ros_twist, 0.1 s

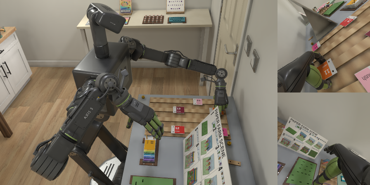R 301 -308 420, 0 0 -100, 100 0 0, 96, tips 15 -12 123, 21 106 124, 4 106 125, -13 107 122, -28 104 102. L 556 280 20, 0 -1 -100, -17 99 -1, 65, tips 15 -6 124, 24 -87 126, 6 -87 125, -10 -41 66, -21 -39 59. Base. Camera 506 -874 1069, -27 73 -63, 95 30 -7

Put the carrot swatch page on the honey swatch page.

right_twist: {linear: {x: 0.000, y: 0.000, z: 0.000}, angular: {x: 0.00, y: 0.00, z: 0.00}}
right_gripper: {position: 0.096}
right_thumb: {thumb_x: 0.000, thumb_y: 0.000, thumb_z: 0.000}
right_index: {index_x: 0.000, index_y: 0.000, index_z: 0.000}
right_middle: {middle_x: 0.000, middle_y: 0.000, middle_z: 0.000}
right_ring: {ring_x: 0.000, ring_y: 0.000, ring_z: 0.000}
right_little: {little_x: 0.000, little_y: 0.000, little_z: 0.000}
left_twist: {linear: {x: 0.001, y: -0.002, z: 0.005}, angular: {x: 0.00, y: 0.00, z: 0.00}}
left_gripper: {position: 0.056}
left_thumb: {thumb_x: 0.000, thumb_y: -0.030, thumb_z: 0.005}
left_index: {index_x: 0.000, index_y: 0.021, index_z: 0.000}
left_middle: {middle_x: 0.000, middle_y: 0.026, middle_z: -0.001}
left_ring: {ring_x: 0.000, ring_y: 0.000, ring_z: 0.000}
left_little: {little_x: 0.000, little_y: 0.000, little_z: 0.000}
cmd_vel: {linear: {x: 0.000, y: 0.000}, angular: {z: 0.00}}
